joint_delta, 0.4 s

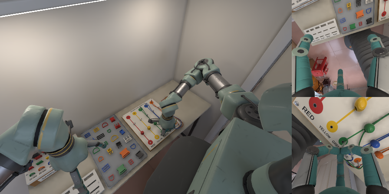R joints 80 54 -111 134 -140 90 -45, 319 -239 811, -3 -2 -100, 22 -97 2, 1, tips 0 -11 132, 9 5 133, -4 2 133. L joints 111 42 -93 120 -108 112 -49, 405 171 1070, 0 0 -100, 0 -100 0, 142, tips 0 82 147, 71 -41 147, -71 -41 147. Torso joints 364. Base. Camera 159 149 1537, 43 -54 -73, -78 -62 -1

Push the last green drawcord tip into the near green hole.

R499501499503498501502499t500503498i495498497m504497496 B500500500
